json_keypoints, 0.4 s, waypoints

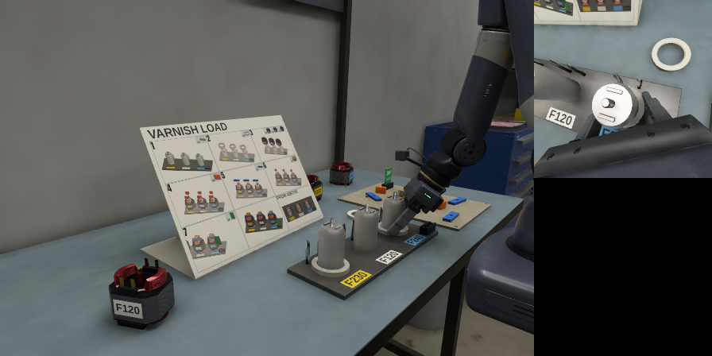R 359 32 23, 47 28 -84, 50 -87 0, 68. Base. Camera 4 785 331, 69 -68 -25, -70 -72 0
{"arm": {"points": [302.4, -1.5, 123.4, 337.5, 70.0, 23.4, 381.3, -6.5, 23.0]}, "base": [0.0, 0.0, 0.000]}

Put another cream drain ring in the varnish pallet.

{"arm": {"points": [303.3, -1.5, 117.9, 342.7, 63.5, 17.9, 379.5, -1.3, 18.0]}, "base": [0.0, -0.2, -0.001]}
